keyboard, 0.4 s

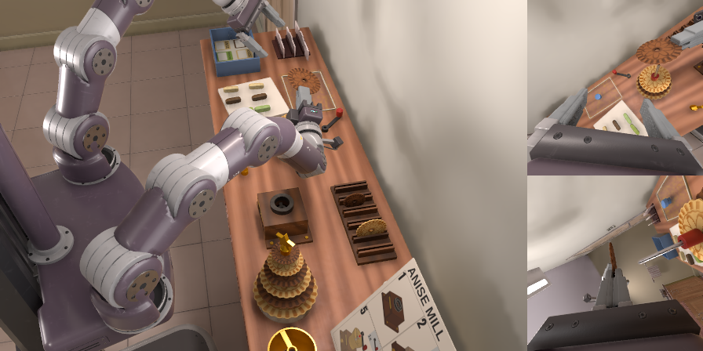R 77 794 1025, -2 -12 99, -34 93 11, 4. L -3 736 1193, 64 77 1, -46 39 -79, 94. Base. Camera 1035, -2 73 68, 100 3 0

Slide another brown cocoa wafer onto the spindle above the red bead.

R> a3 f16 w4 k4 q4 l15 z3
